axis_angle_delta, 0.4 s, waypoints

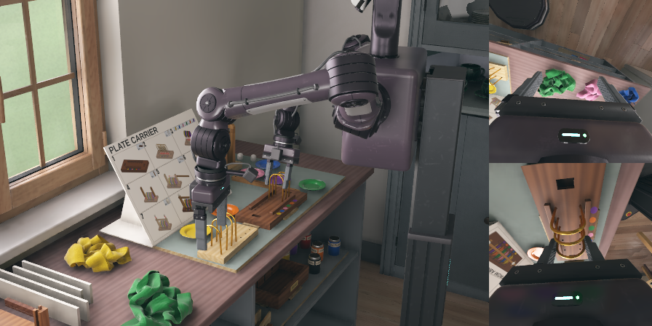R 392 -231 97, 6 30 -95, -98 20 0, 53. L 331 506 285, 0 0 -100, 0 100 0, 110. Base. Camera -159 1765 973, 29 -88 -36, -95 -32 0

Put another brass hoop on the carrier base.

right position: 0.0 -0.1 -1.7; rotation: 0.37 -0.91 -0.20 0.3; gripper: 4.4
left position: 0.0 0.0 0.0
base: 0.0 0.0 0.0
